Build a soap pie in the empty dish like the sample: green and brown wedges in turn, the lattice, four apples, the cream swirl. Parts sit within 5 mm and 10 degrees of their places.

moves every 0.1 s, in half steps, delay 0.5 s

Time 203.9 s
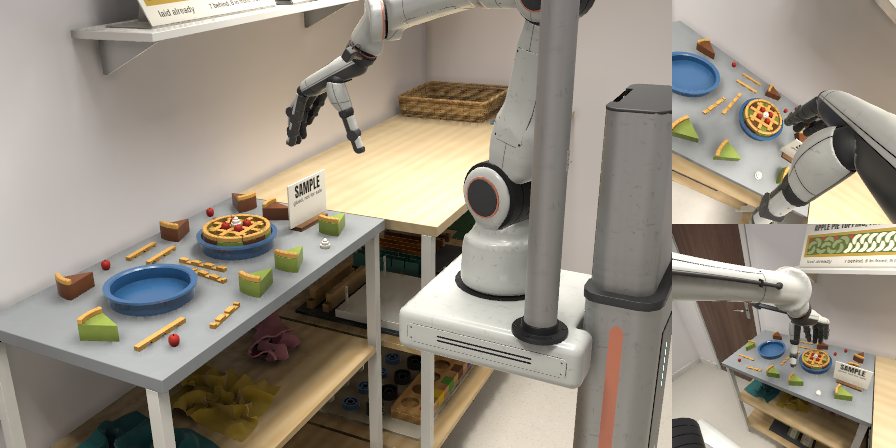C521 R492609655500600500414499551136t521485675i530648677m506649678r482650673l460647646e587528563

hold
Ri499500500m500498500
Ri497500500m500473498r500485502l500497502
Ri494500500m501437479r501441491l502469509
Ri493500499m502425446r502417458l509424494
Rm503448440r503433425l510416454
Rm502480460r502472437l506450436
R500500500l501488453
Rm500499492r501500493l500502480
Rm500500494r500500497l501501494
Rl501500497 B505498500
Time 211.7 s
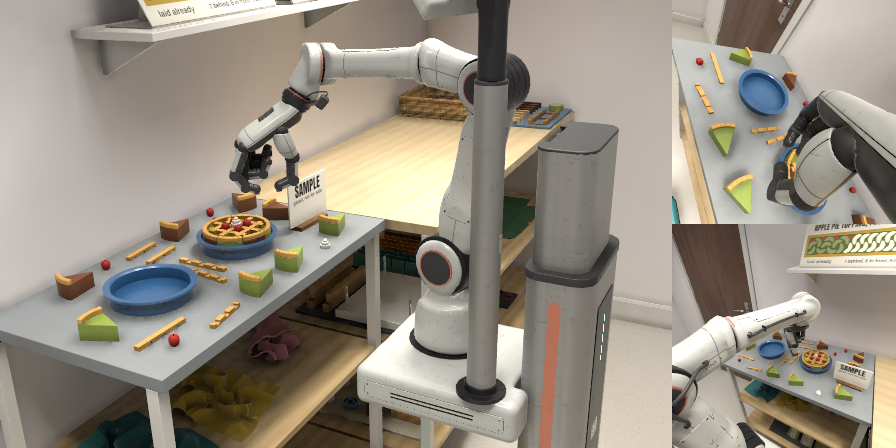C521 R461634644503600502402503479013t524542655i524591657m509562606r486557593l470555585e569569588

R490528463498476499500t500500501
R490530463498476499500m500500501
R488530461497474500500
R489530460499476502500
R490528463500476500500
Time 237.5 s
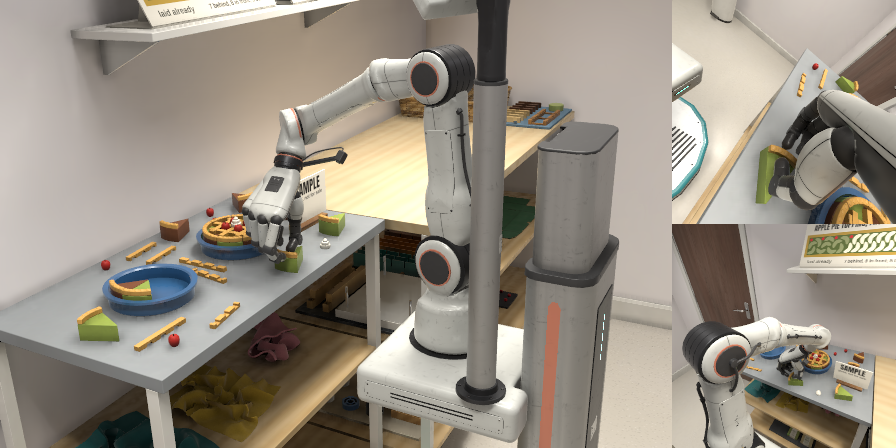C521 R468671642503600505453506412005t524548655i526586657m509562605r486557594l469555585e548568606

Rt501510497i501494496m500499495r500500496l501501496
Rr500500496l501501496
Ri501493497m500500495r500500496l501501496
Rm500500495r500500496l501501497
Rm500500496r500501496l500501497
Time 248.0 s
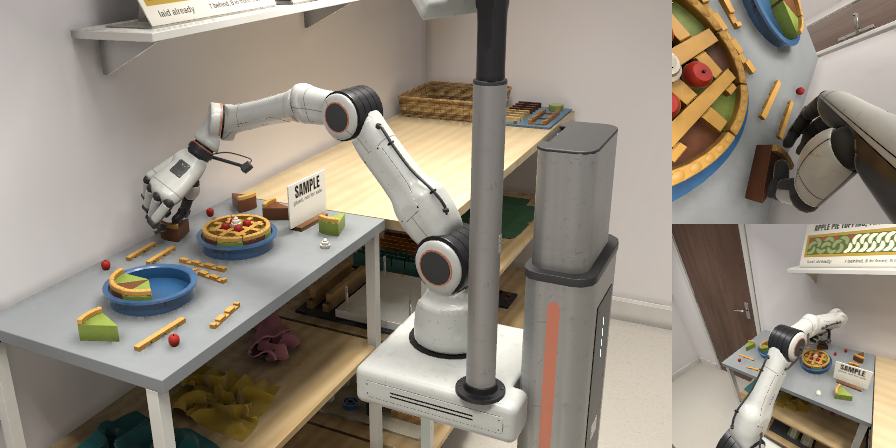C521 R393669694464588529446506416011t524544654i525590656m509562605r486557593l470555584e508591640

Rt501503500i501495500
Rt501499500i501495500
Rt501500500i500498499
Rt501504498i500497497m500500497r500500497l501501497
Rt502507497i501495496m500499495r500500496l501501496
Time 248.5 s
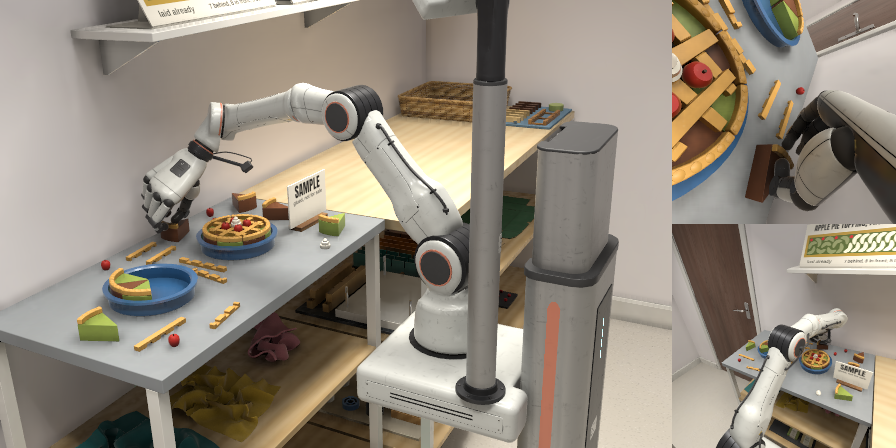C521 R393669694464588529446506416005t524547654i526584657m509562605r486557593l470555584e508591640

Rr500500496
Rt501507498i501493497m500500495r500500496l501501496
Rm500500496r500500496
Rm500500496r500501496l500501497
Rm500500496r500501496l500501497
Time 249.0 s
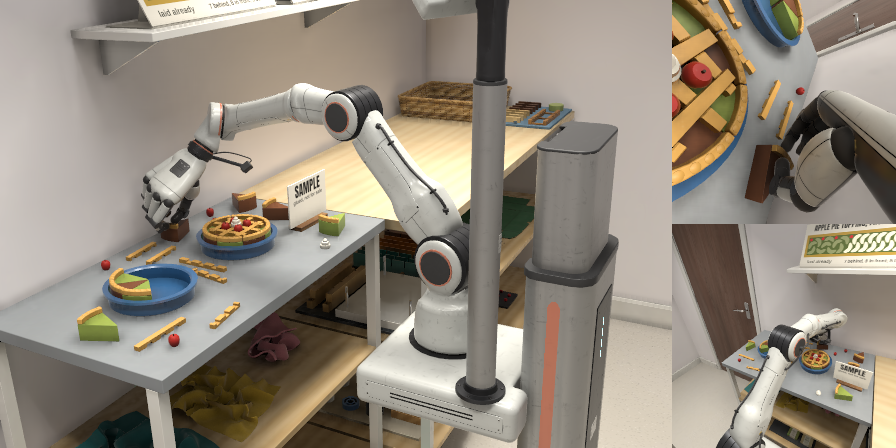C521 R393670694464589529447506416003t524548654i526580656m509562603r486557592l470556582e508591640

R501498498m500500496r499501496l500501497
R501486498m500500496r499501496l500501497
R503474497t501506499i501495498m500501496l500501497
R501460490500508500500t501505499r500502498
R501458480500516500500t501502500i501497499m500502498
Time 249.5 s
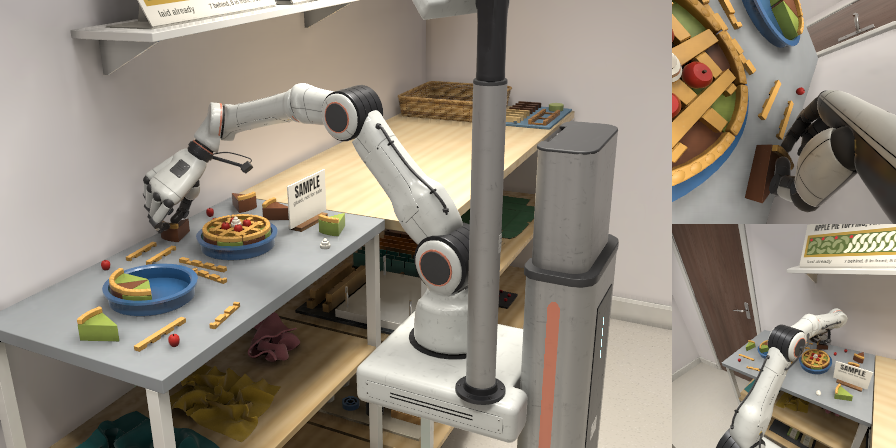C521 R393670693464589529447506416001t524548653i526580656m509562596r486558585l470557577e508591640

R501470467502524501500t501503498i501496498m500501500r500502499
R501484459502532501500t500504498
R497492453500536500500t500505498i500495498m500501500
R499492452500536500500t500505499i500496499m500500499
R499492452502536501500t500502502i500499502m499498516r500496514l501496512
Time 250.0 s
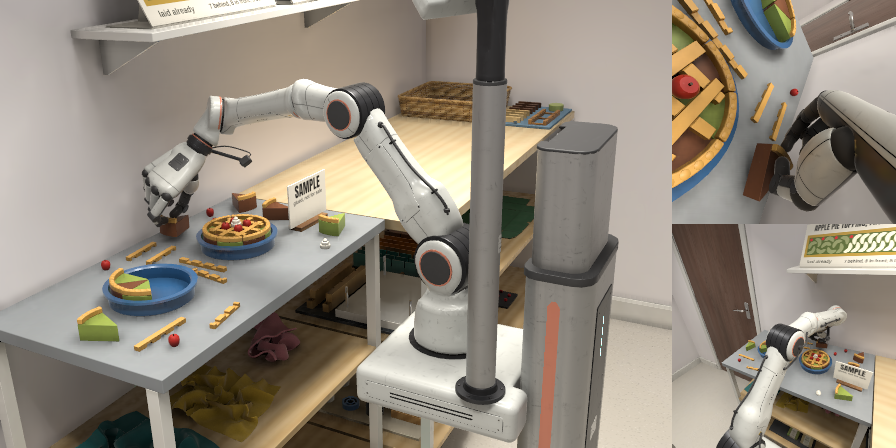C521 R393664692465589530443506418002t524548655i526580657m509563590r486560580l469559573e509590638

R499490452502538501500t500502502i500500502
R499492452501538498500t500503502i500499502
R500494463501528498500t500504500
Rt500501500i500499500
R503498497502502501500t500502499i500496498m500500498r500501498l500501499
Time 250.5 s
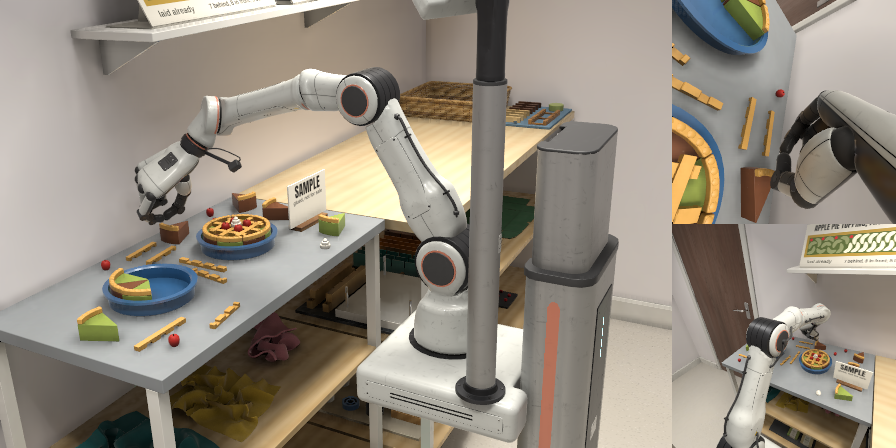C521 R393661681476589539421506439000t525555652i527574654m509564590r486560581l469559573e516580626

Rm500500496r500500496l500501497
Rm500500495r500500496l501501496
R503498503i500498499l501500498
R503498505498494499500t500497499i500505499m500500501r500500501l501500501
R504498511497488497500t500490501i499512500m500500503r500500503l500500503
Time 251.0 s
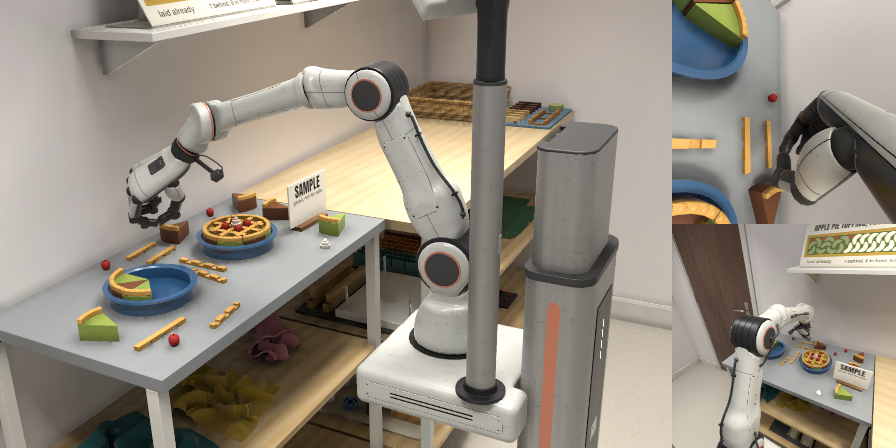C521 R392660673487589544409506460000t525556655i527575657m509562605r486557594l470555584e520576618

R504500517496484499500t500487502i499515500m499500503
R505500522494478498500t500491500i498510500m500500503r500500503l500500502
R505502528493472496500
R504500532493470496500
R506500534491468495500
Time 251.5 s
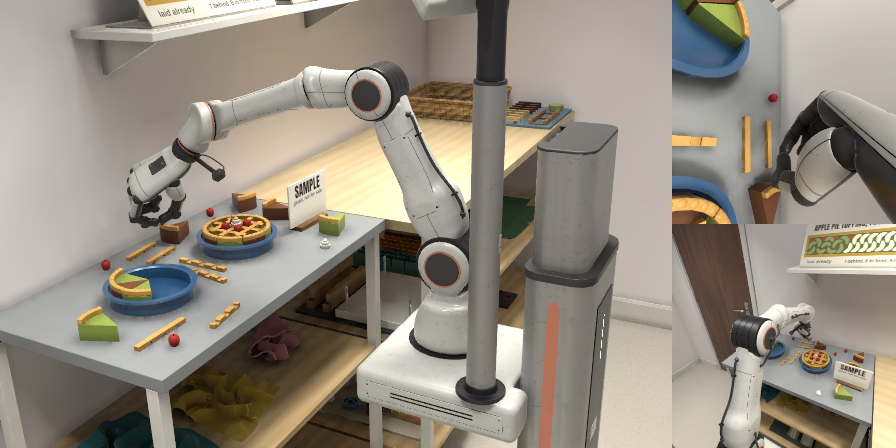C521 R393660674486589544410506457000t525555654i527577656m509562601r486557591l470556582e520576618

R504500532492466494500
R504502532492468494500
R504502529492470494500
R504502527495476493500
R503502521497482495500
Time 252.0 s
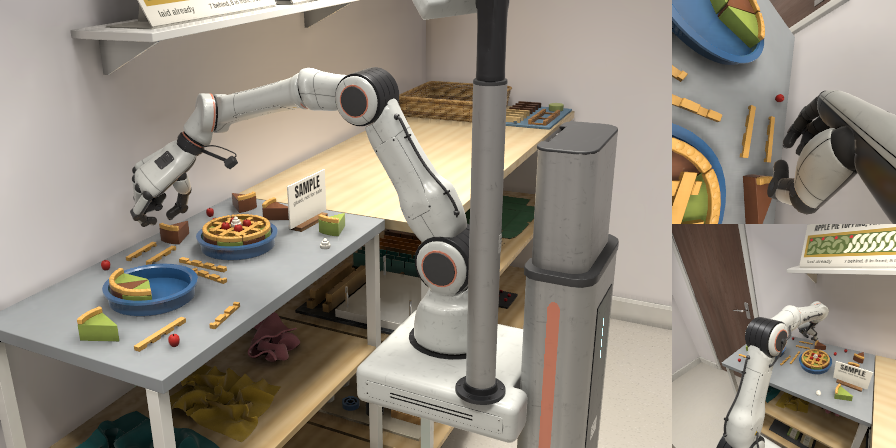C521 R393660680479591535423506436011t525543655i525589656m509562605r486557594l470556584e515580626

R504502514497486495500
R504500508497492497500
hold
hold
R501498498501500498500
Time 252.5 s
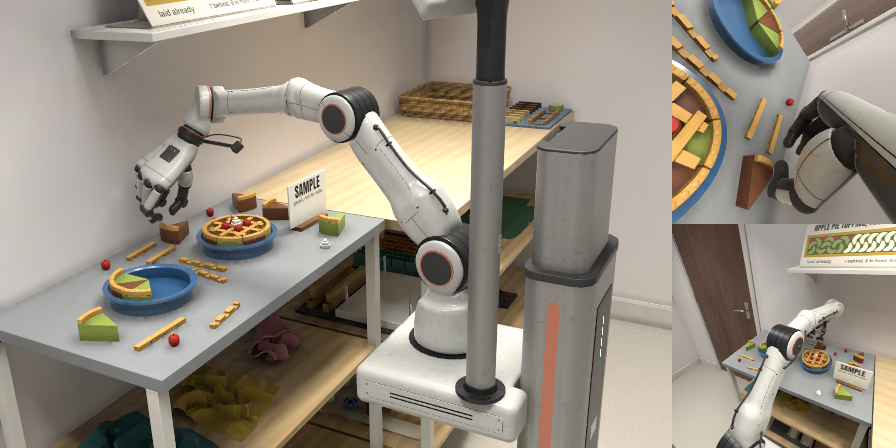C521 R394661687475594524444506417011t525543655i525589656m509562605r486557594l470556584e506592638

hold
hold
R502508501500498500500
R503518503
R503524503
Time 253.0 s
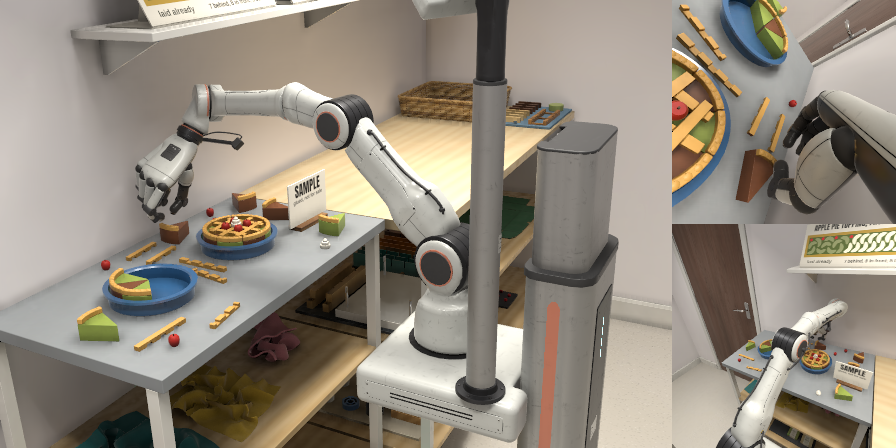C521 R394661689476595521448506415011t525543655i525589656m509562605r486557594l470556584e503597642

R502524501500498500500
R502522501
R502520501
R503514500
R504510498
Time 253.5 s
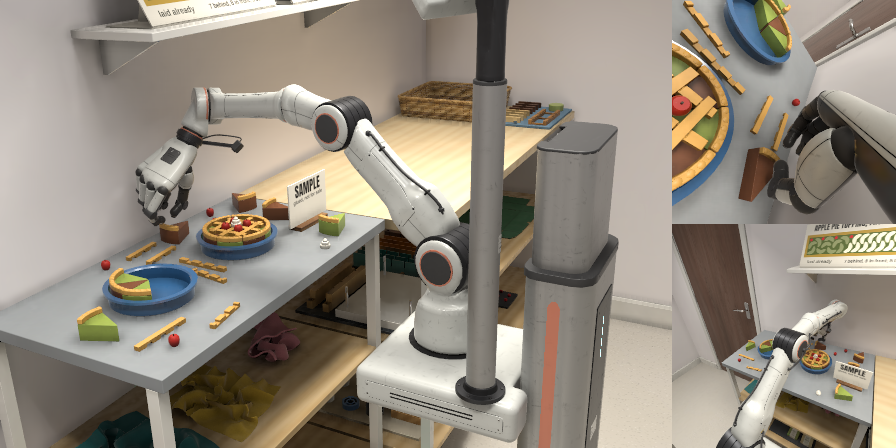C521 R394664689476595521449506414011t525543655i525589656m509562605r486557594l470556584e502597642

hold
hold
R500500500
hold
Rt500505500i500497500
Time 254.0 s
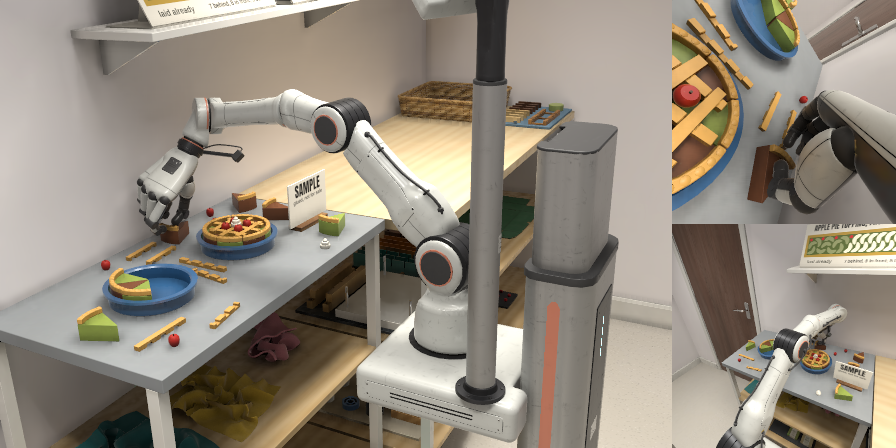C521 R394670689476595521450506414011t524544654i525589656m509562605r486557594l470556584e502598643

Rt500507500i501495500
hold
Rt500498501i500495500
Ri500495500
Ri500495500
Rt501500500i500499499r500500499
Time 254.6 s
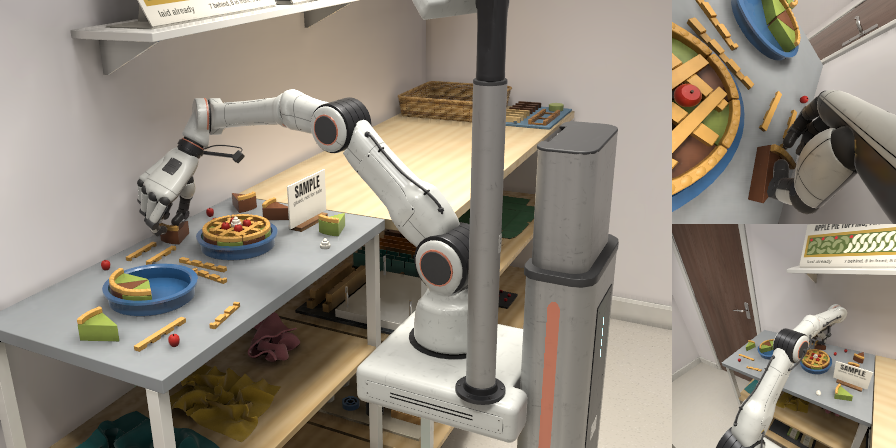C521 R394670689476595521450506414009t524545654i525589656m509562605r486557594l470556584e502598643

Rt501504499i501497498m500500497r500501496l500500498
Rt501507497i501495496m500500495r500500496l501500496
Rt501506498r500500496
Ri501494498m500500495r500500496l501501496
Rt501503500i501497499m500500496r500500496l501501496
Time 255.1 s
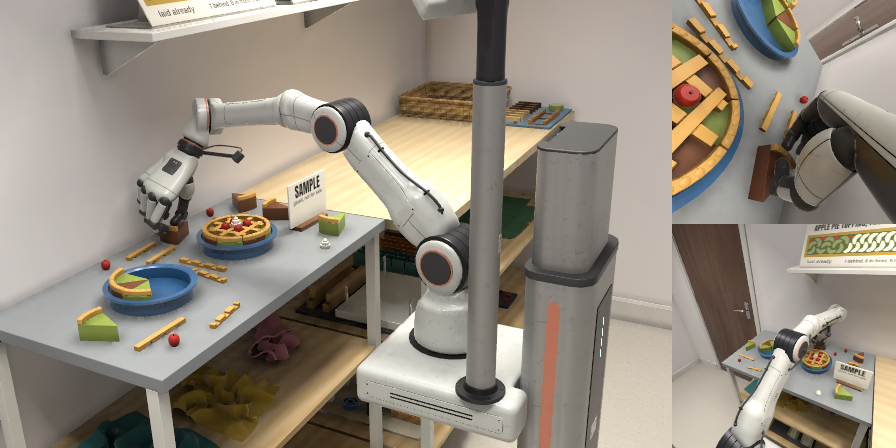C521 R394670689476595521450506414004t524547654i525582657m509562605r486557594l470556584e502598643

Rt500502500i500497499m500500496r500501496l500501497
Rm500500496r499501496l500501497
Rm500501496
R503496500r499502498l500501498
R503486500
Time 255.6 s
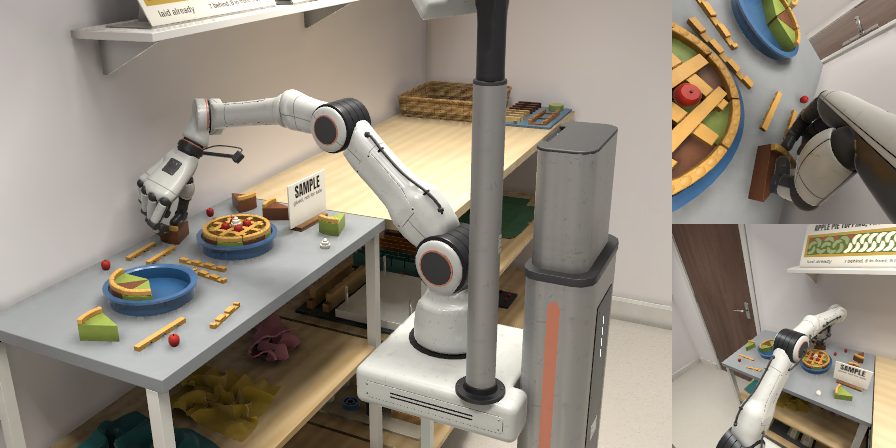C521 R394670689476595521450506414001t524549653i526581656m509562598r486557588l470557579e502598643

R501472498499502502500
R501462490499508502500
R501460480500516500500
R499472467503526500500t501503499r500501499
R499484460502532501500t501504498i501496498m500501498r500501498l500500499
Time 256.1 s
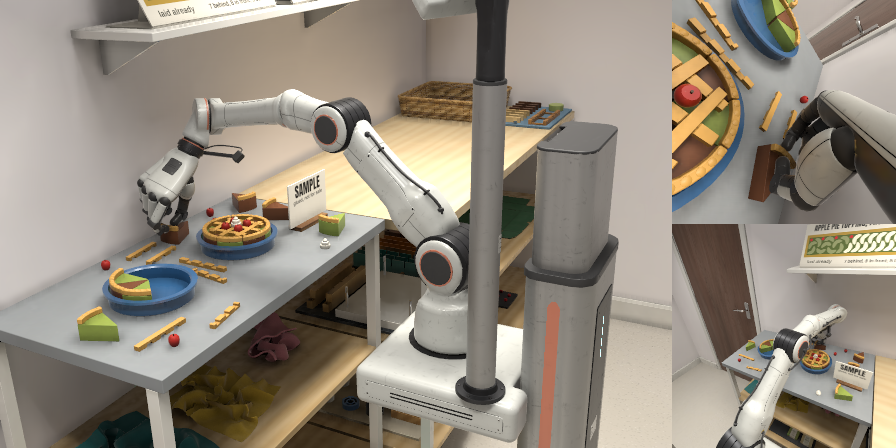C521 R394670689476595521450506414002t524549654i526582656m509563593r486559583l469559575e502598643

R499490457500536500500t501505498i501495498r500501498
R499490457500538500500t500506498m500501498r500501498l500501498
R499490455502538501500i501494497
R499492455502538501500t500507497m500500499
R499492455502538501500i502492497
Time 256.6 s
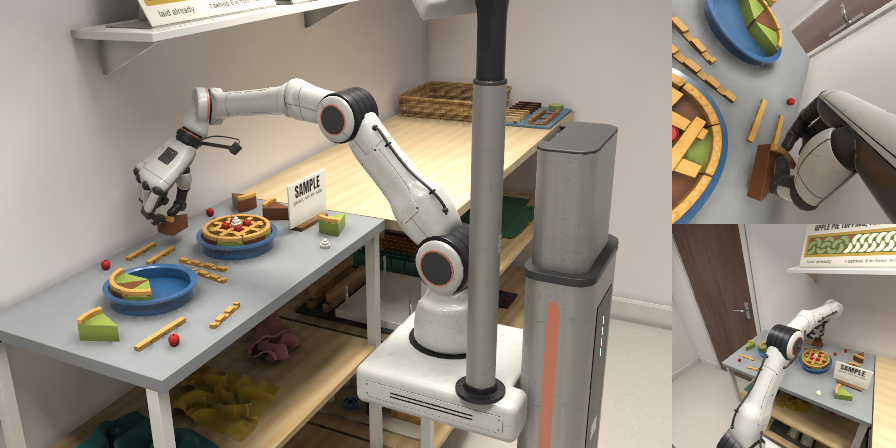C521 R394662685479595524437506422002t524549654i526582656m509563592r486560582l469559574e505592638

R499492457502536501500t501507497m500500499
R499490457502536501500i501492497
R497490456501538498500
R497490456501538498500
R497490456503538500500
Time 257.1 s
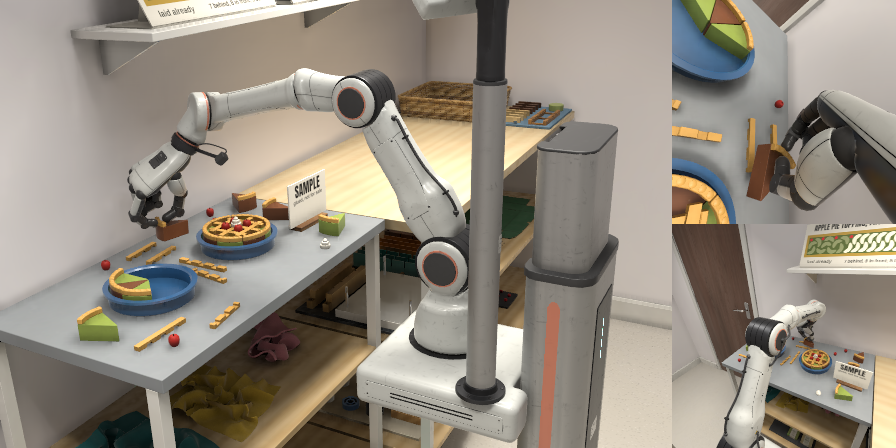C521 R393660673489595529414506450002t524549654i526581656m509564590r486561580l469560572e514581625

R498492459502536501500
R498490459502536501500
R498492459501538498500
R498490459501538498500
R498492459501538498500
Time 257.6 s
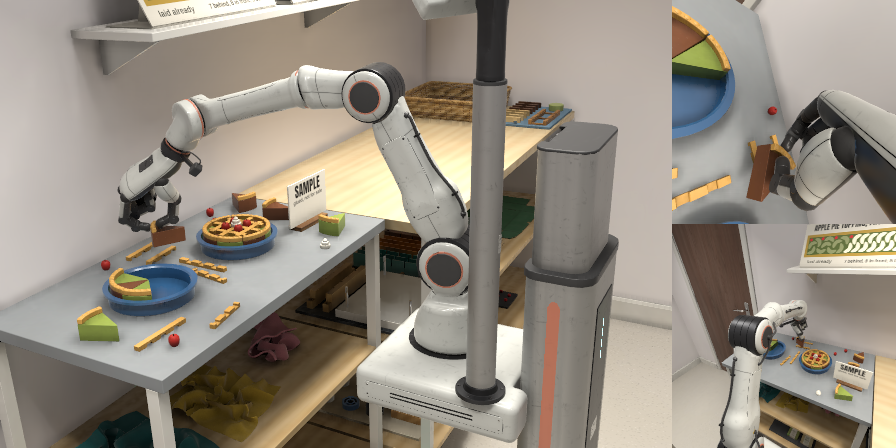C521 R393659662501595531402506483002t524549654i526581657m509564589r486561580l469560572e518576616

R498492459501538498500
R498492459501538498500
R499492460501538498500
R499494460503538497500
R499496460503536497500
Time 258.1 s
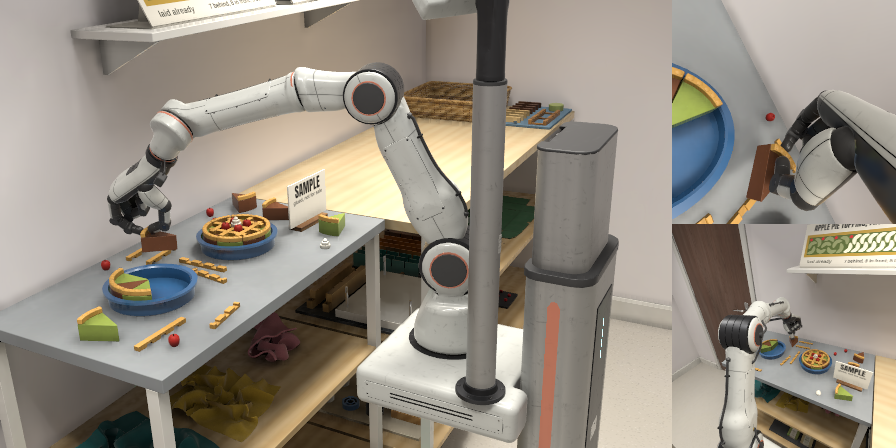C521 R392657651511595529402506519002t524549654i526581657m509564589r486561580l469560572e518576609

R498496462501536498500
R500494463501536498500
R500496469500532497500
R501496474500526497500
R503498481500518497500
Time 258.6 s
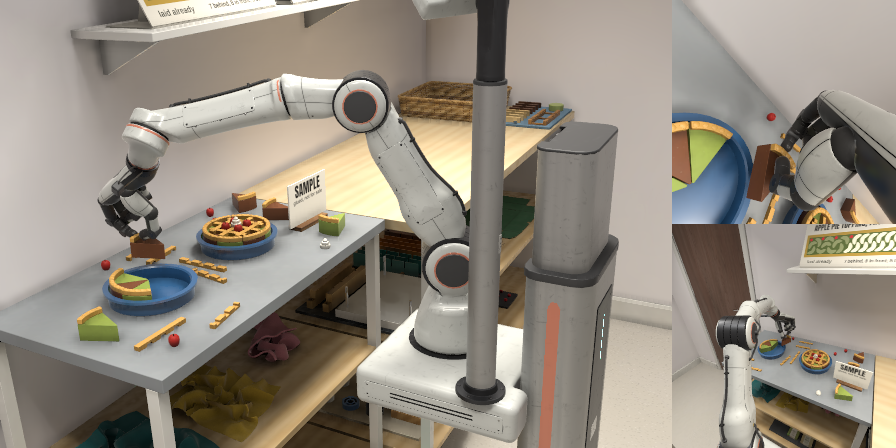C521 R391655639520595523415506553002t524549654i526581657m509564589r486561580l469560572e512578604

R503498487500512497500
R502498494
hold
hold
hold
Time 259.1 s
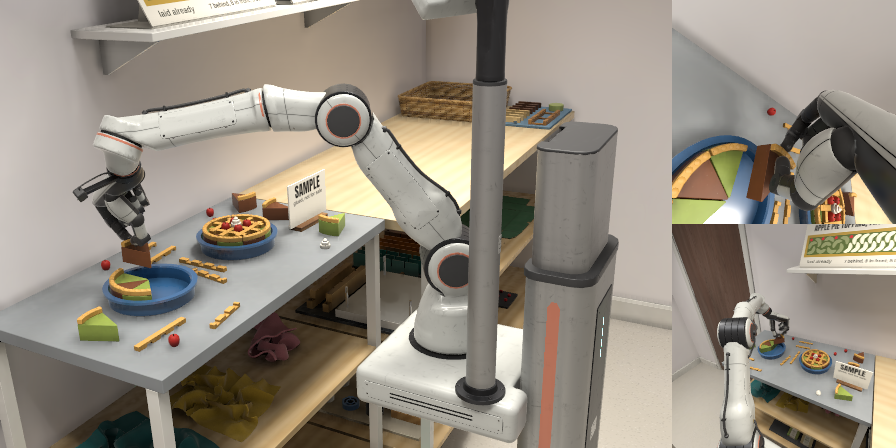C521 R391655630526595516434505575002t524549654i526581657m509564589r486561580l469560572e504583600

hold
hold
R504496501
hold
R503496503
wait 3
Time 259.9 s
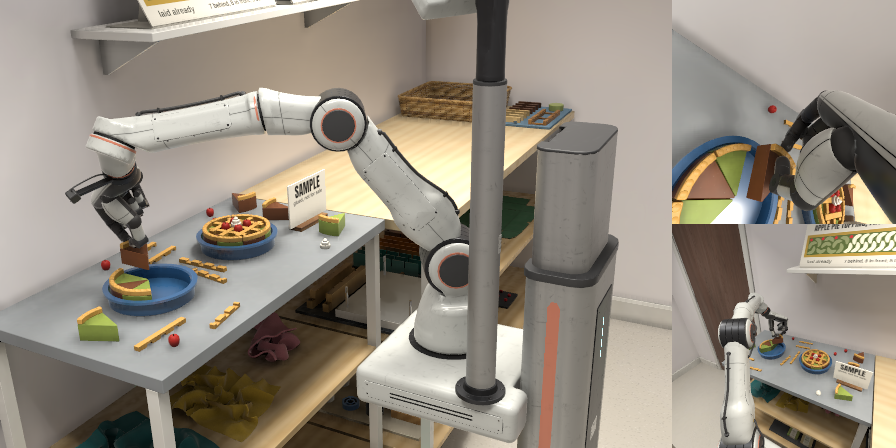C521 R391655629528595515436506577002t524549654i526581657m509564589r486561580l469560572e501585599

R503502500503500497500
R500510500504498495500
R501522498504498495500
R504530498
R504534495
R502534494
R501528496500500500500
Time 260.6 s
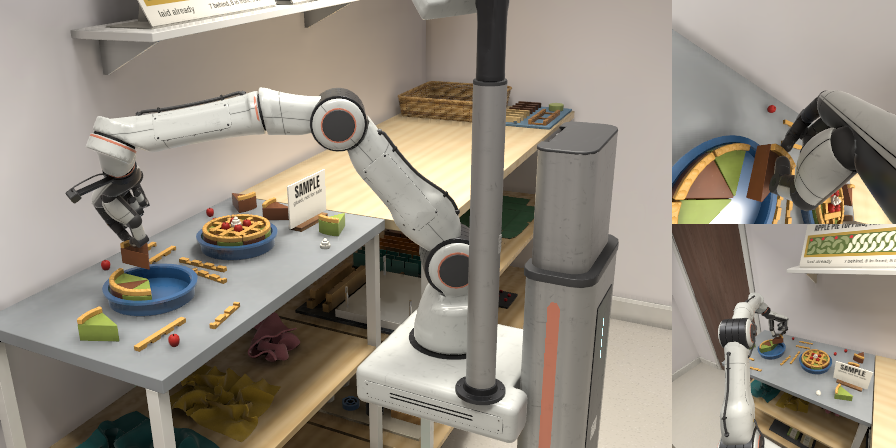C521 R391655629528595516436506577002t524549654i526581657m509564589r486561580l469560572e501585599

R498524499
R498516499
R500512500
hold
hold
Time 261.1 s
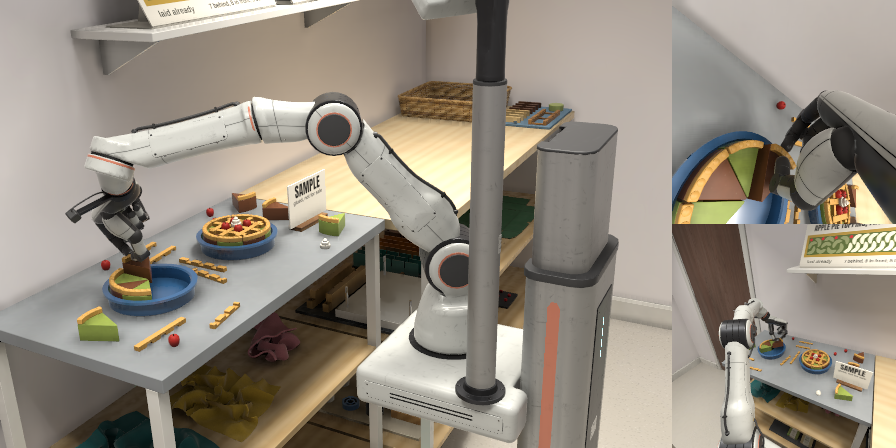C521 R391663628530594518436506577002t524549654i526581657m509564589r486561580l469560572e499587598

hold
Rt500504499i501496498
Rt501500500i500499500
Rt500499500i500501500
Rt501498500i500502500
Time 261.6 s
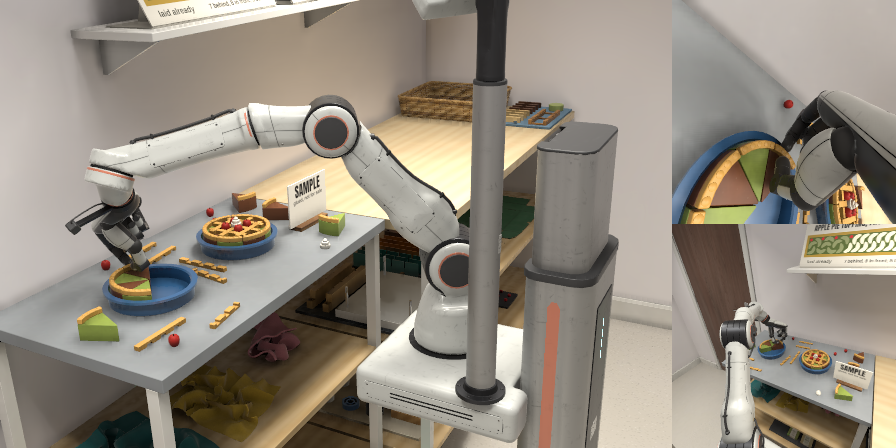C521 R390668628531593518436506576002t524549654i526581657m509564589r486561580l469560572e498588598

Rt500498500i500502500
R503500500t500497500i499503500
Rt500493501i499507499m500499506r500499502l501497503
Rt501493501m500499508r500497509l500498504
Rt501494501m500500508r500499507l501498508
Rt501496501m500500508r500499504l501499505
Rm499499507r500500503
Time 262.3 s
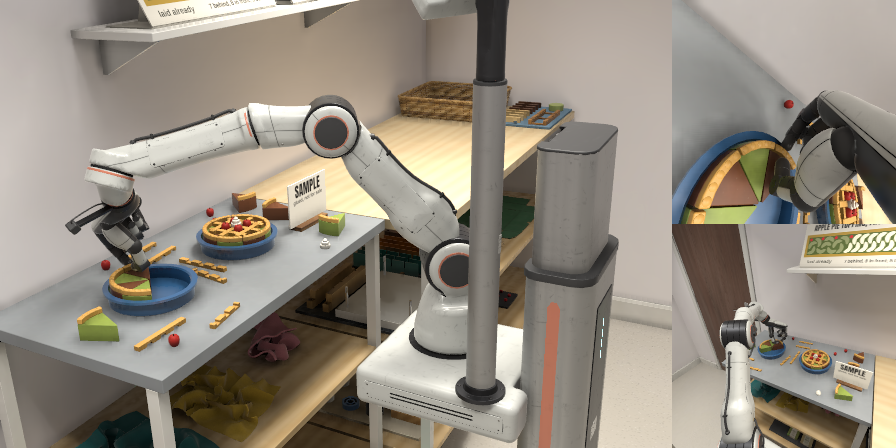C521 R390668628531594518436506576005t524547654i526583657m509564589r486561580l469560572e498588598

Rm500499505l500500502
Ri500499500m500500503r500500503l500500502
Rm500500502r500500503l500500502
Rt500500501r500500503l501500502
R503492500r500499502l501500502
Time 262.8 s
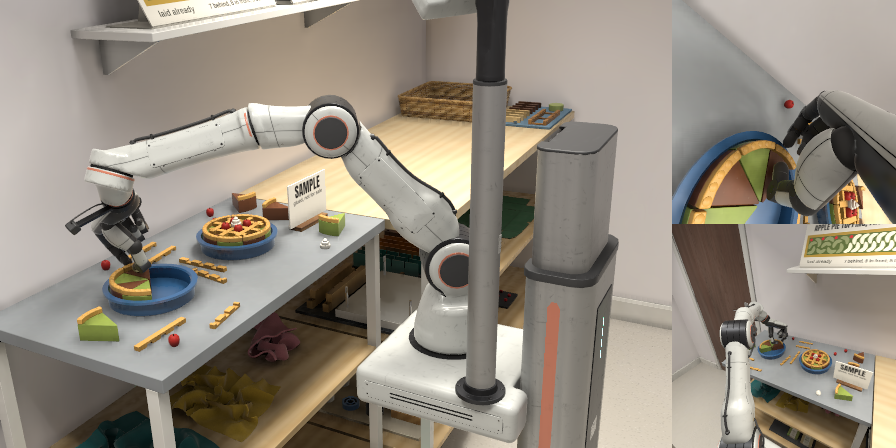C521 R390668628531593518436506576015t524540654i525590656m509563601r486558588l469556580e498588598

R503476500t501501502r500499502
R501462490499498502500t500502501l500499501
R499456467495494506500t500504499
R493466440492488509500
R491480414488482514500
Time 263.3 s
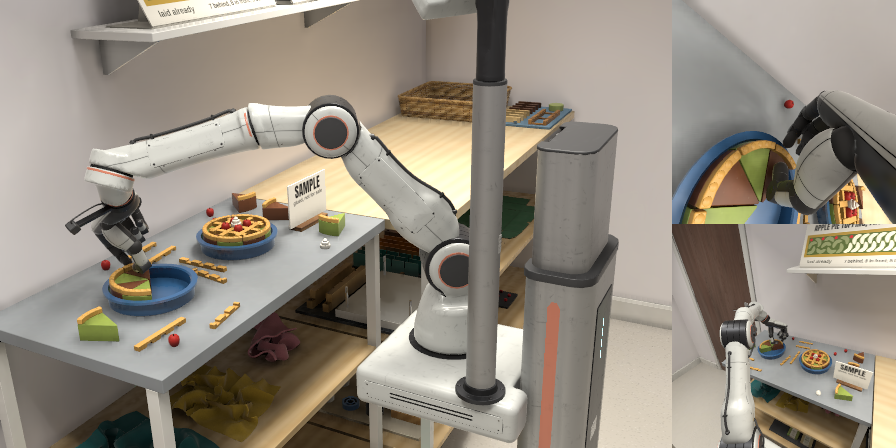C521 R390668628531593518436506576015t524540654i525590656m509562605r486558593l469556583e498588598

R490496400486480514500l501500500
R489500394483480514500
R488502393482480516500
R488504396480478515500
R487504406481480513500
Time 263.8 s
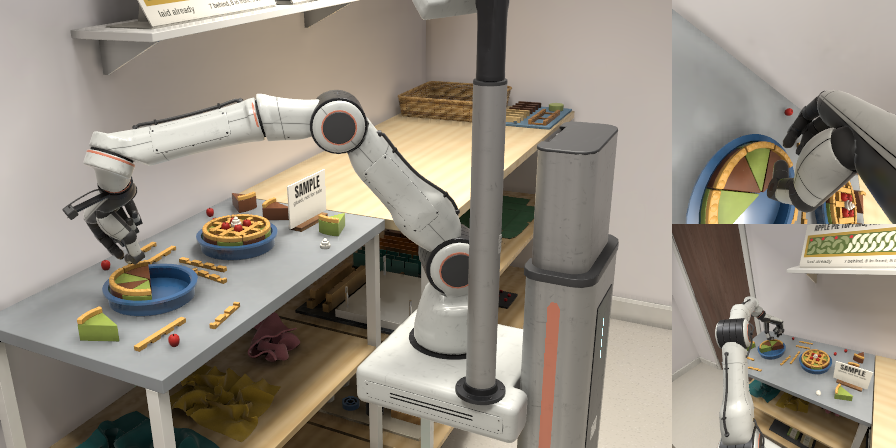C521 R388660618525596516431506572011t525543655i525590656m509562605r486557594l469555585e501585597

R489504420484484510500
R492504438486488507500
R496502458489492507500
R499500476493496505500
hold
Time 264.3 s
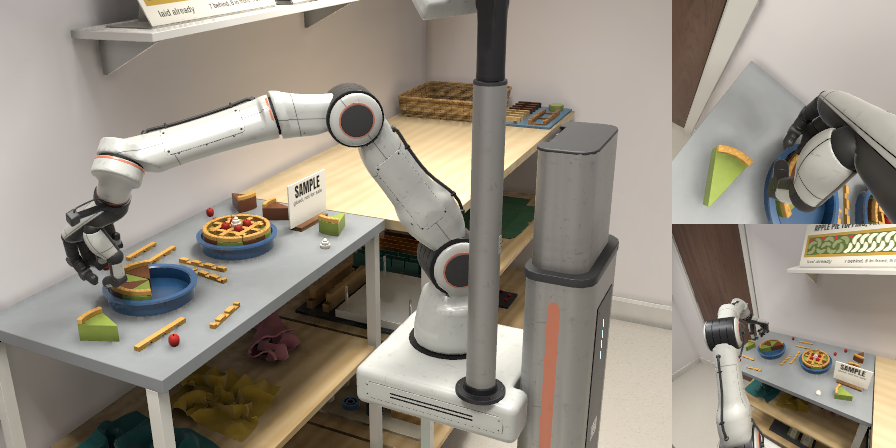C521 R384661589511599505417506555011t525544654i525590656m509562605r486557594l470555585e507581592

hold
hold
R500510500499500502500
R498524499
R500532500
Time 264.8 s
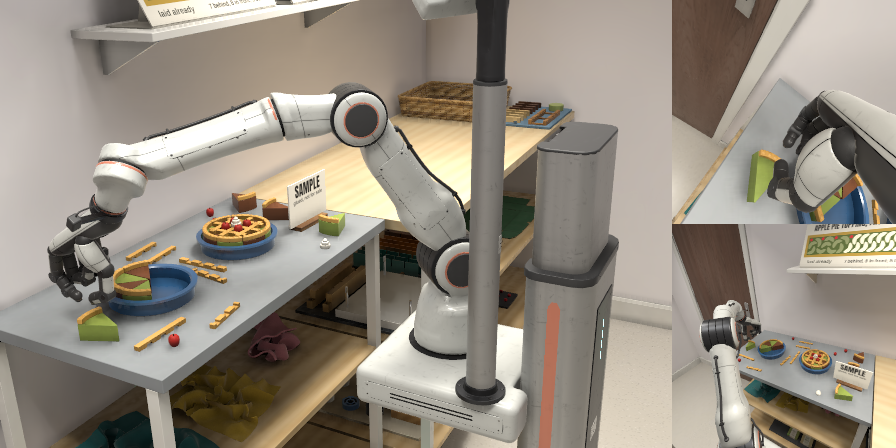C521 R381662576506600498412506548011t525544654i525590656m509562605r486557594l470555585e509581590

R502530501
R502522501499498502500
R502514501
R503506500
hold
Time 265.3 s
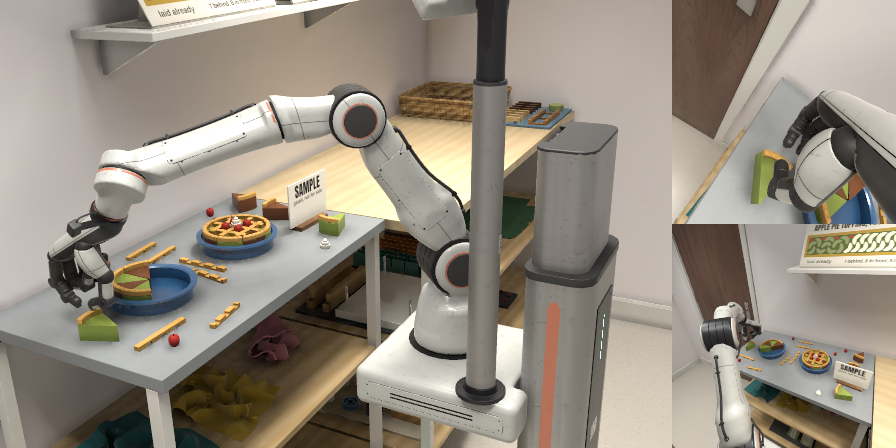C521 R381665575505600497412506548011t525544654i525590656m509562605r486557594l470555585e508581590

hold
hold
Rt500504500i501495500
hold
Ri501495500
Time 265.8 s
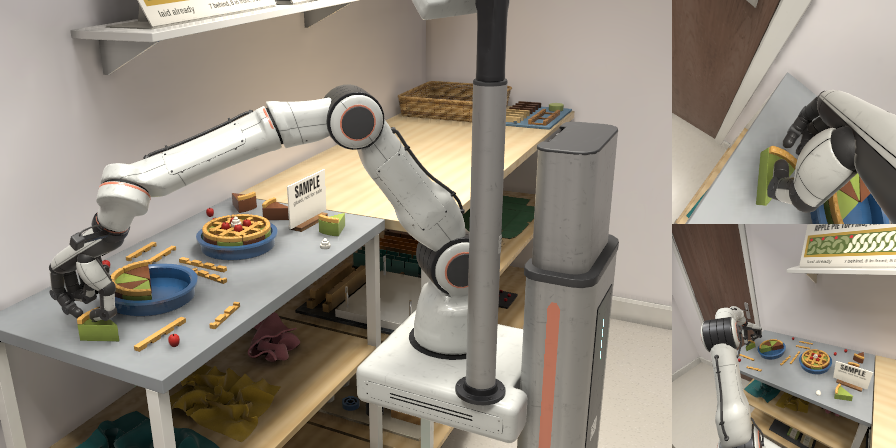C521 R380670575505600497412506547010t524544654i525590656m509562605r486557594l470555585e507582589

Rt500497500i500495500
Ri500495500
Ri500495500
Rt500502500i500499499
Rt500506499i500497498m500500498r500500497l500500498
Rt501508498i501495497m500500495r500500496l501500496
Rt501507498i501495497r500500496
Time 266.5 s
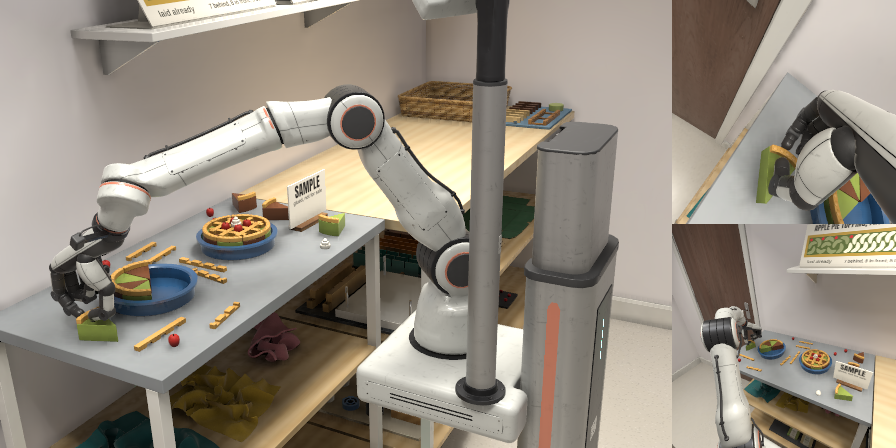C521 R380670575505600497412506547005t524547654i526584657m509562605r486557594l470555585e507582589

Rt501507498i501493497m500500495r500500496l501501496
Rm500500496r500500496l501501496
Rt500507498m500500496r500500496
Rm500500496r500501496l500501497
Rm500500496r499501496l500501497
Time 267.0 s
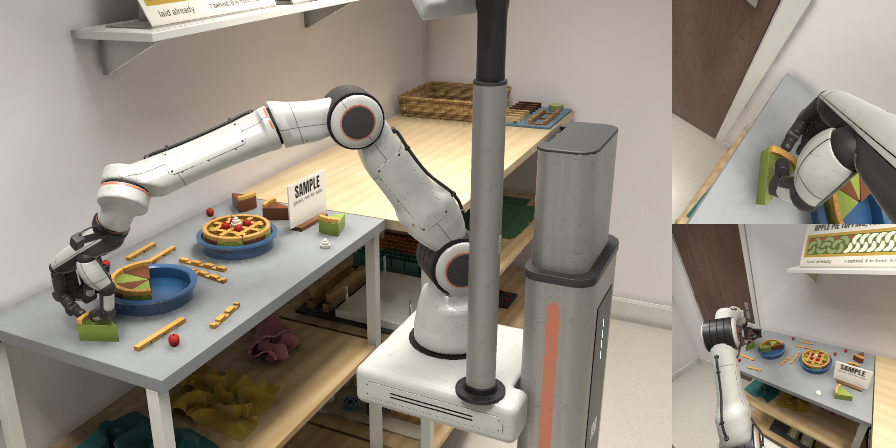C521 R380670575505600497412506547003t524547654i526580656m509562603r486557592l470555582e507582589

R503492503m500500496r499501496l500501497
R503480503m500501496r499501497l500501497
R505462507500504500500
R509448518500510500500t501507497m500502498r500502498l500501499
R514444533500520500500
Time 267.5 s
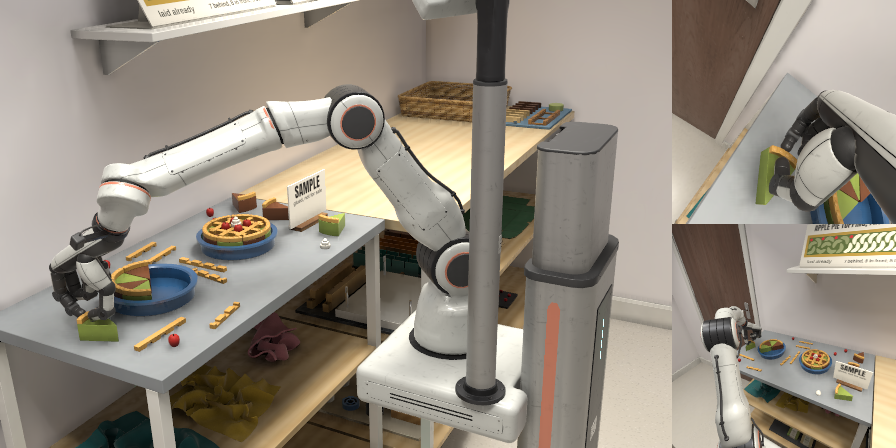C521 R380670575505600497412506547002t524548654i526580657m509562595r487557585l470557577e507582589

R523446548500528500500
R527454559500534497500r499502499
R530462564500538497500
R528474563501538498500
R530486564501538498500
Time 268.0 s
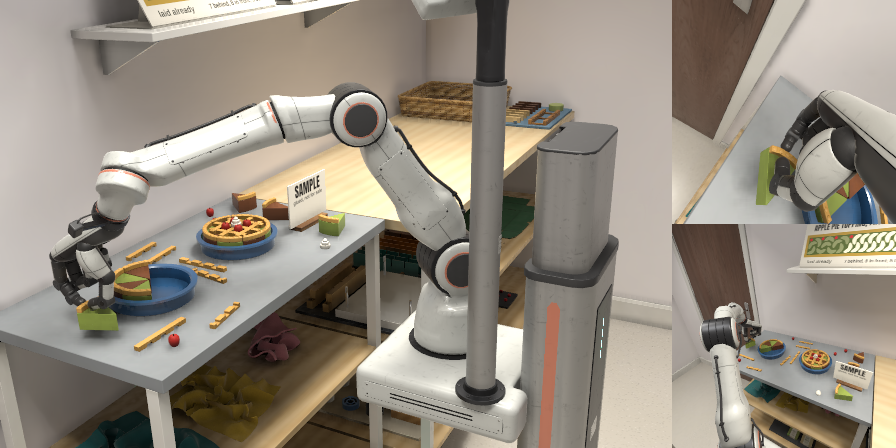C521 R381664577504600497414505550002t524548654i526580657m509563590r486558581l469559573e509581590

R529496566501538498500
R529498566501538498500
R529498566503538497500
R530500564503538497500
R530500564501538498500
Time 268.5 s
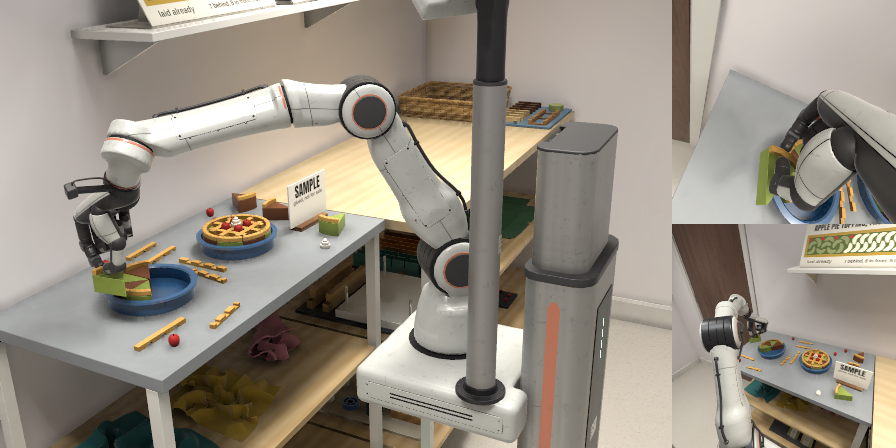C521 R388653592503600494434506575003t524549654i526580657m509564589r485561580l469559573e513578593

R530502564501538498500
R528502563501538498500
R528502563503536497500
R525504557501534498500
R521508549501528498500
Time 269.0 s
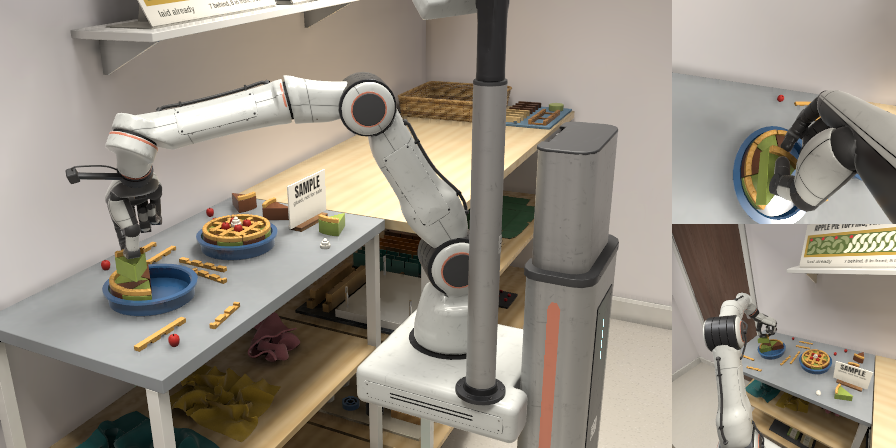C521 R395652609501600493464506593003t524549654i526580657m509564589r485561580l469559573e514577596

R518512538500522497500
R515510526500516497500
R510506516501510498500
hold
hold
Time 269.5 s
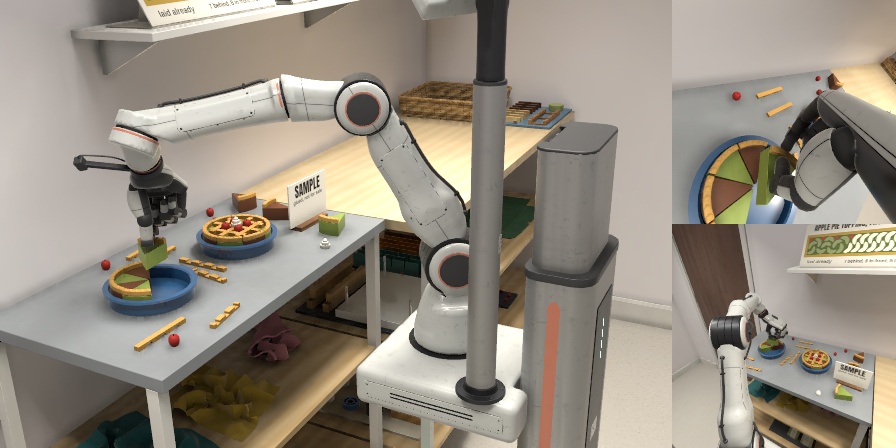C521 R402653625498600493497507600003t524549654i526580657m509564589r485561580l469559573e512578599

hold
R502500501503498497500
R502504501505498494500
R500516500505498494500
R498526499505498497500
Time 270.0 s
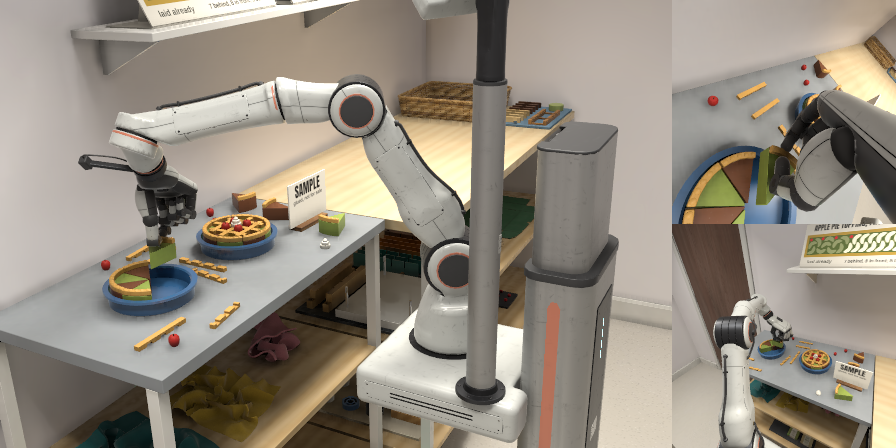C521 R404656632498600494510507599003t524549654i526580657m509564589r485561580l469559573e510579601

R500534497
R498534496500500500500
R498530499
R499524502
R500518503
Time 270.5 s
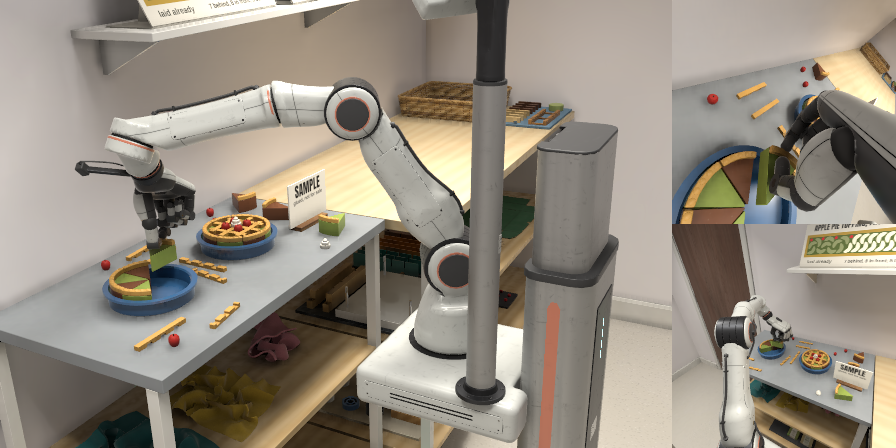C521 R404658632502600497509503600003t524549654i526580657m509564589r485561580l469559573e507581601

R500512503
hold
hold
R503500500t501505499i501494497
Rt500502500i500498499
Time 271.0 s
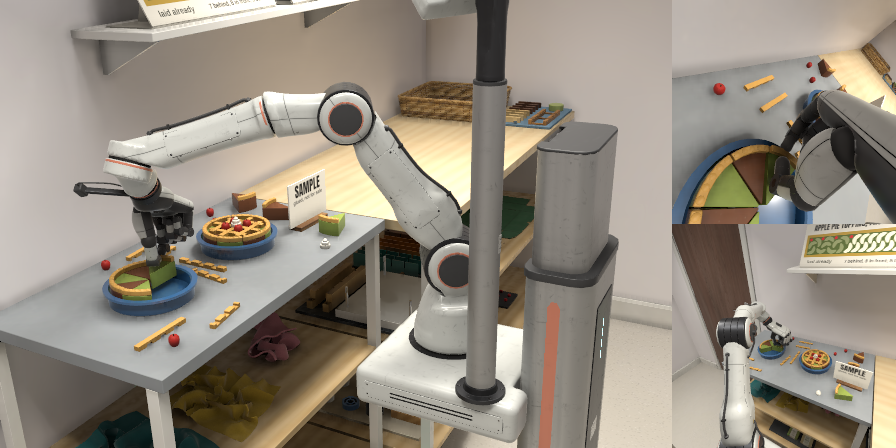C521 R403667631503600498509502600002t524549654i526580657m509564589r485561580l469559573e505583600

Rt500499500i500501500
Rt500499500i500501500
Rt500498500i500502500
Rt500497500i500502500
Rt500493501i499507500m500499502r500499502l500499502
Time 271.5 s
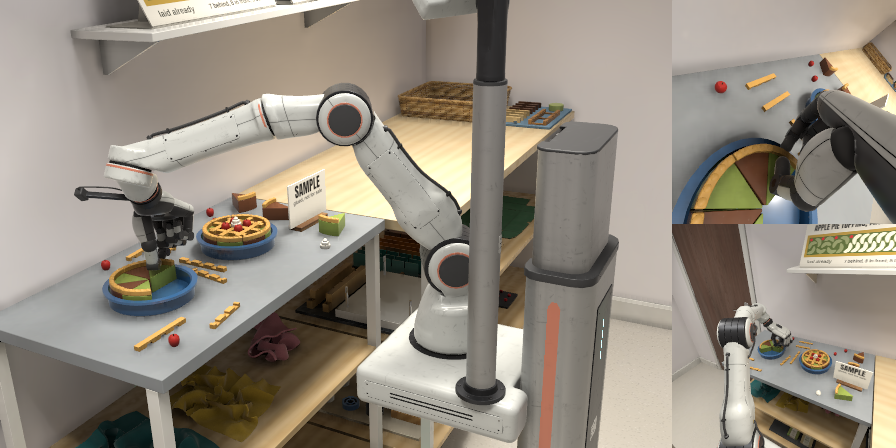C521 R403668631503600498509502600002t524549654i526580657m509564589r485561580l469559573e504583600

Rm500499508r500498506l500499504
Rt500494501m500497511r500498505l500498504
Rt501495501m500499510r500498509l501498507
Rm499500507
Rr500499506l501501504
Rt500499501m500500503r500500503l501500502
Rm500500502r500500502l501500502
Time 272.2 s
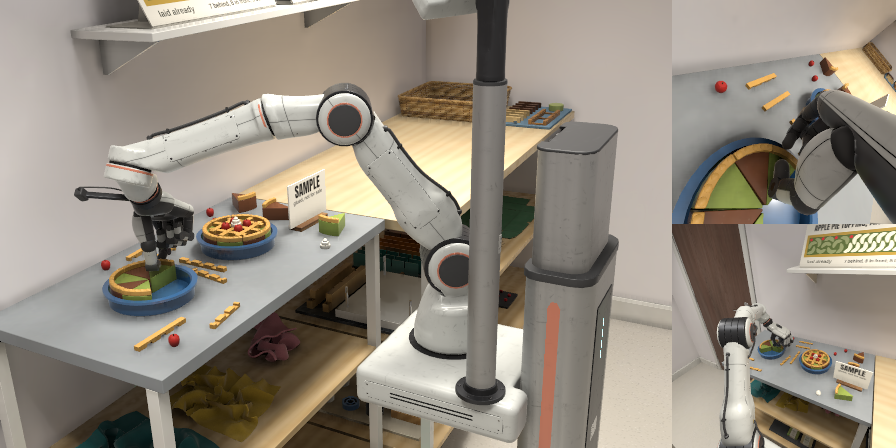C521 R403669631503600498509502600011t524543654i525588657m509563593r485559582l468558575e504583600

hold
R502496501t500500501l500499501
R502484501t500501501l500499501
R505470504500498500500t500501501
R513458522500492503500t500503500
